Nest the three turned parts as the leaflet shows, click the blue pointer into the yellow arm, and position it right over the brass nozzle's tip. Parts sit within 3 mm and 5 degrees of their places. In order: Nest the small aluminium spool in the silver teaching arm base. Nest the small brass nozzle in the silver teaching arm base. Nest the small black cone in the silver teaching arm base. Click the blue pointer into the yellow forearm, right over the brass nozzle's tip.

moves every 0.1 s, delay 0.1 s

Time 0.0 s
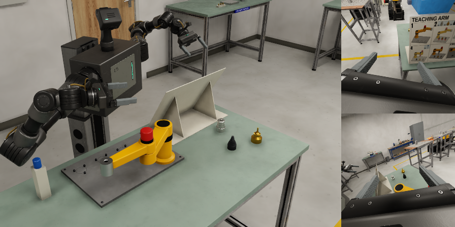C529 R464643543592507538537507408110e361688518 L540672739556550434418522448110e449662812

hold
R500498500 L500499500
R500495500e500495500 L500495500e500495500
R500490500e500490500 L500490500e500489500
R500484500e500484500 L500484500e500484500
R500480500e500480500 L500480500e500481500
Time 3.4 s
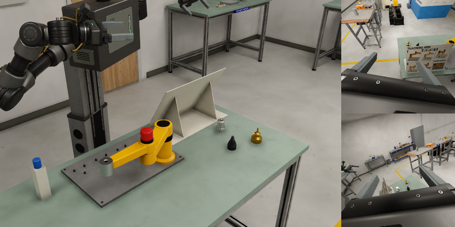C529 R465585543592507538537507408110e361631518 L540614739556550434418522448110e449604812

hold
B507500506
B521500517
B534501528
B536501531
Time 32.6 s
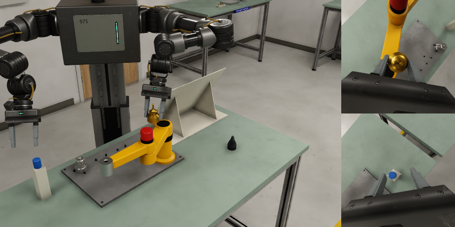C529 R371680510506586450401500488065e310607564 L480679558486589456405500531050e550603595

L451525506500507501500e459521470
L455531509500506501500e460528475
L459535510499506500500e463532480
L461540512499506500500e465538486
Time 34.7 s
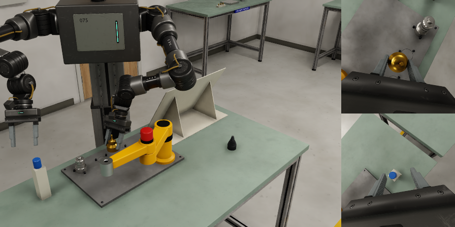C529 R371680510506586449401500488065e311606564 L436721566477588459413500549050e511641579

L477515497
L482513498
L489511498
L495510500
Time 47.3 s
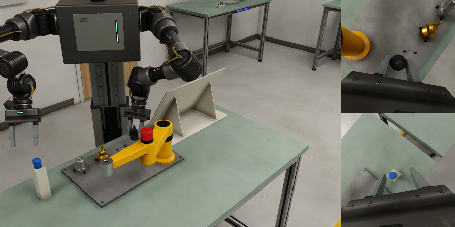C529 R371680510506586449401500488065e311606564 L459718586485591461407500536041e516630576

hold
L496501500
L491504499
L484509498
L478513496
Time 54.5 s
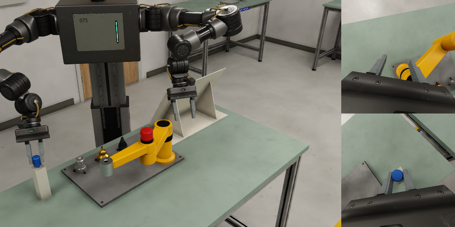C529 R378697509516584448404501472027e311619565 L515680558513588455404500472061e559593605

R500446501
R502445500
R504445499500499500500
R511448498500497500500
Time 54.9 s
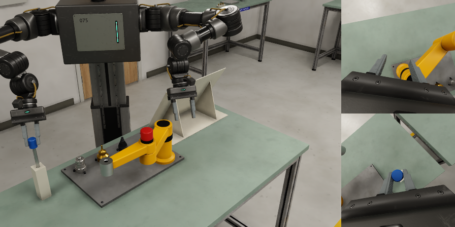C529 R378676509516584448404500472027e311606564 L515680558513588455404500472061e559594605

R520452496500494500500
R531459494500492500500
R542465492500491500500
R548472492500491501500e538480488
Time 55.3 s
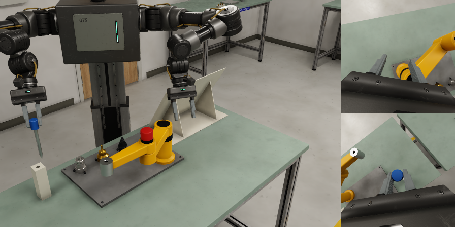C529 R388655508520584450407501463027e319592561 L515680558513588455404500472061e559593605

R552476492499491500500e541481489
R553478492499492500500
R552480493499493500500
R553481493500494500500
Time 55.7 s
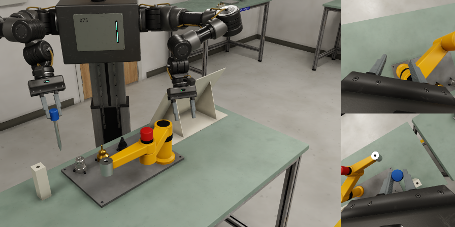C529 R409646504526584453412500452027e337585557 L515680558513588455404500472061e559593605

R552484493500494500500
R549488493500495500500
R544493494500497500500
R535497496500498500500
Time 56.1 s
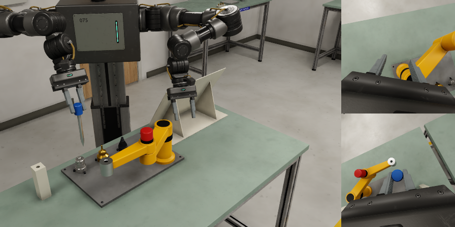C529 R428640501529585455416500446027e352583556 L515680558513588455404500472061e559593605

R522499498
R510499499
hold
hold
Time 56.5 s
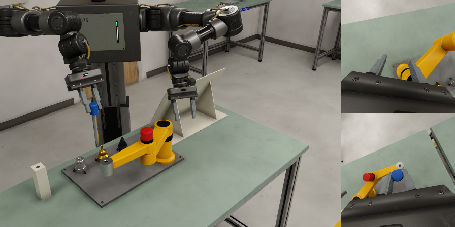C529 R439640500529585456417500445027e364582556 L515680558513588455404500472061e559593605

hold
hold
hold
R503501497
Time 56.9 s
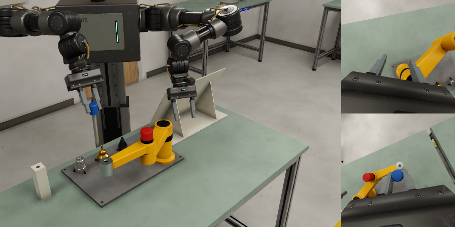C529 R439640500529585456417500445027e363582556 L515680558513588455404500472061e559593605

R505502491500499500500
R510504484
R514506478
R516508477
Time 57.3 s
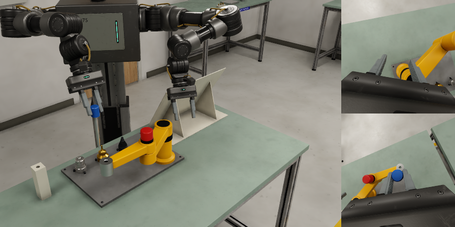C529 R441641496530585456417500444027e367583557 L515680558513588455404500472061e559593605

R514510480499500499500
R509511488
R504514494
R500516498
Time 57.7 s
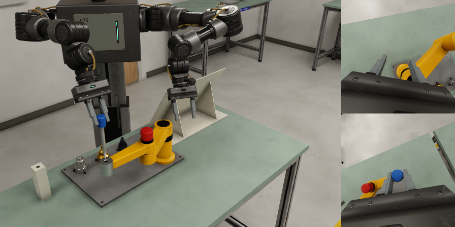C529 R447646488530585456417500444027e378588558 L515681558513588455404500472061e559593605

R499519500
R499523501
R500527500
R500532500
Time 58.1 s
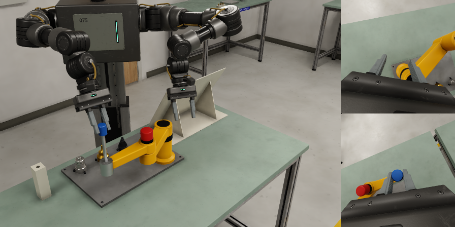C529 R446654488531584456417500444027e378594556 L515680558513588455404500472061e559593605

R500533500
R499533501
R498536501
R499538500
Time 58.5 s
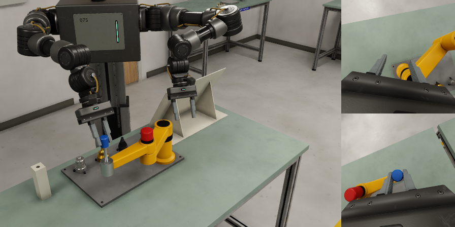C529 R447664488530584455417500444027e377599556 L515680559513588455404500472061e559593605

R500536499
R500530499
R500523500
R500517500
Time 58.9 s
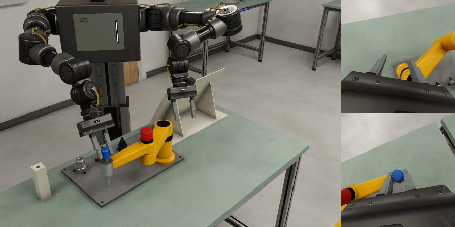C529 R447677488531584455417500444027e377607556 L515680559513588455404500472061e559594605

R499512500
R499509501
hold
R500509500
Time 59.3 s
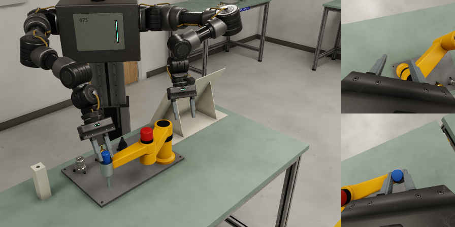C529 R447679488531584455417500444027e378608556 L515680559513588455404500472061e559593605

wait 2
R500508500
R500506500
R500504500
R500501500
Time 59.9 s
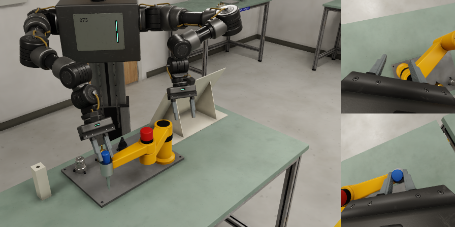C529 R447679488531584455417500444027e377608556 L515680559513588455404500472061e559594605

R500500500
R500498500
hold
hold
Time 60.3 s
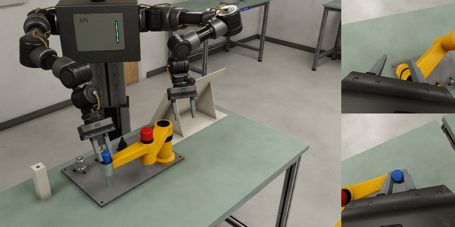C529 R447679488530584455417500444027e377608556 L515680558513588455404500472061e559593605

R497499503
R494499506
R488500512501499501500
R483501518501497501500
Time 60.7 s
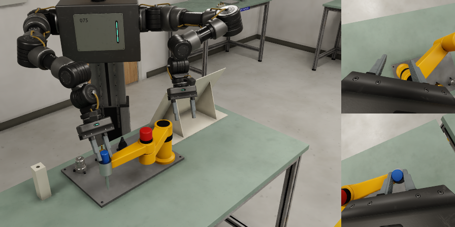C529 R445679489530584455417500444027e376608555 L515680558513588455404500472061e559593605

R478502526502496500500
R475502532502496500500
R475502537502496501500
R476502540502495501500
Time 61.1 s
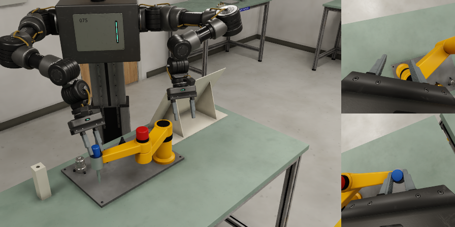C529 R434679501532584456420499440027e356607553 L515680558513588455404500472061e559593605

R478502542502494500500e463497500
R480502543502495500500
R483502545502495501500
R486502546502494501500
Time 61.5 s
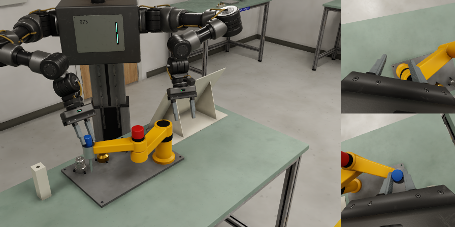C529 R425679517535584459424499435027e342606554 L515680558513588455404500472061e559594606

R490502547502494500500
R493502548502495501500
R497502548501495501500
R500502548501494501500
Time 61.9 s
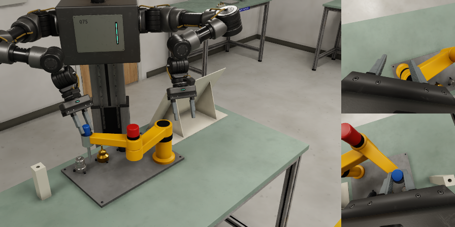C529 R422679536537584461428500430027e337606555 L515680558513588455404500472061e559594606

R504502548502494501500
R507502546502495501500e518494498
R510502542501495501500e525493496
R511502537501495501500e526494497
